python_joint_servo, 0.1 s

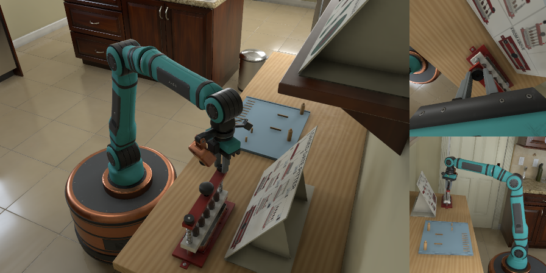R joints 9 11 78 0 91 91, 760 -105 184, 0 0 -100, 99 -17 0, 25. Base. Camera 1278 -783 948, -52 60 -61, 75 66 1
arm.servo_j([0.151, 0.189, 1.363, 0.004, 1.584, 1.590])
arm.gripper.move(0.025)
base.move(0.000, 0.000, 0.000)

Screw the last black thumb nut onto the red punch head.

arm.servo_j([0.151, 0.189, 1.364, 0.002, 1.582, 2.166])
arm.gripper.move(0.020)
